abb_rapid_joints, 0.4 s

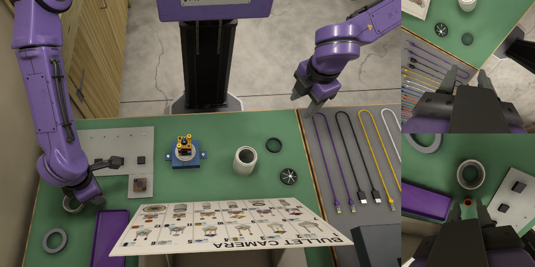R joints 117 24 14 70 -14 -60 81, 597 -352 38, 0 0 -100, -87 -49 0, 38. L joints 106 57 80 118 -47 -107 25, 440 200 173, 0 0 -100, -93 -36 0, 50. Torso joints 767. Base. Camera 833 -86 796, -46 3 -89, 6 100 0
T_ROB_R: MoveAbsJ [116.9,24.2,13.8,69.9,-14.5,-59.7,81.1], vmax, fine, tool0;
T_ROB_R: g_MoveTo 38.3;
T_ROB_L: MoveAbsJ [105.6,57.4,79.6,118.0,-47.3,-107.3,25.1], vmax, fine, tool0;
T_ROB_L: g_MoveTo 50.4;
Set_torso [766.5];
Set_base [0.0,0.0,0.0];

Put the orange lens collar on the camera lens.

T_ROB_R: MoveAbsJ [114.4,23.9,13.9,68.5,-14.6,-58.1,80.2], vmax, fine, tool0;
T_ROB_R: g_MoveTo 37.7;
T_ROB_L: MoveAbsJ [105.6,57.4,79.6,118.0,-47.3,-107.4,25.1], vmax, fine, tool0;
Set_base [-0.1,0.0,0.0];
